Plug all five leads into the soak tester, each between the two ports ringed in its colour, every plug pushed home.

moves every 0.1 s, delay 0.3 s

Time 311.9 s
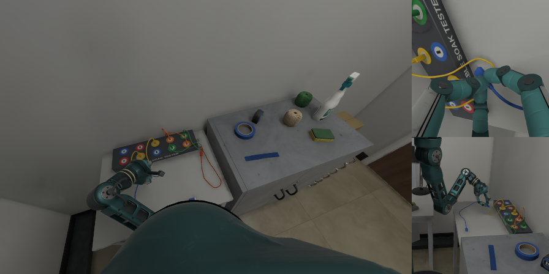C552 R425650321490590542445530422004t500503646i512507651m488507651e467643258

R452489514490495510500
R458492521488496511500
R466495528487498512500
R477498531486502510500
R485500530485506509500
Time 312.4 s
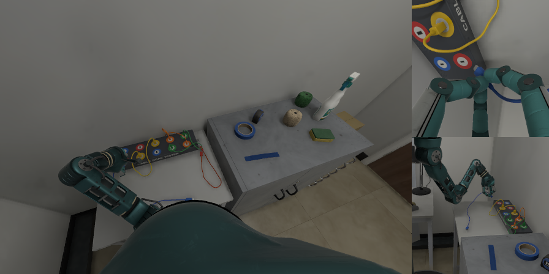C552 R397644328468593519449501414004t500503646i512507651m488507651e451632271

R490501527485510507500
R493501524486511506500
R495502522486512505500
R497502521486512504500
R498502519486512504500
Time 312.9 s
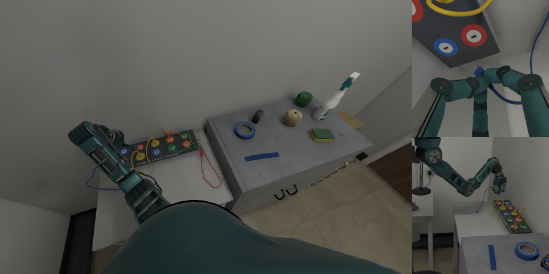C552 R389644341458591501441474424004t500503646i512507651m488507651e446619287

R499503518486511505500
R500506517486511506500
R502509517486511506500
R503513515487511506500
R504516513488510506500
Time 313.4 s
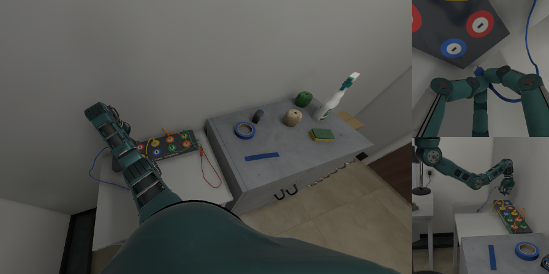C552 R388646351448585488431450448004t500503646i512507651m488507651e446607300

R504515509490508505500
R504511506493506504500
R502506503
R500501501499501500500
hold
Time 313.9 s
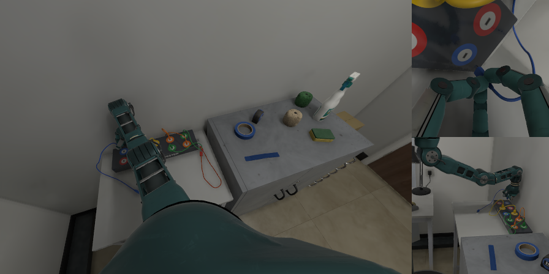C552 R390653357438576480430435472004t500503646i512507651m488507651e450600308

hold
R501506499500501500500
R502511499500503500500
R501512499499503500500
R500510500499502500500
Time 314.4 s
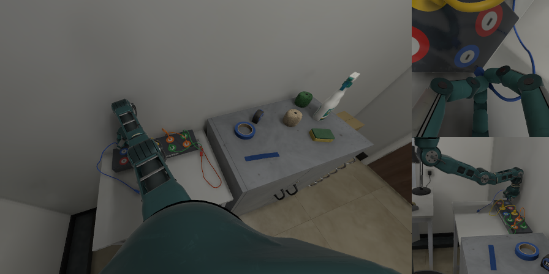C552 R390654357437575481429434473004t500503646i512507651m488507651e450599308

R500508500
R500505500
R500503500
R500504500
R500505499
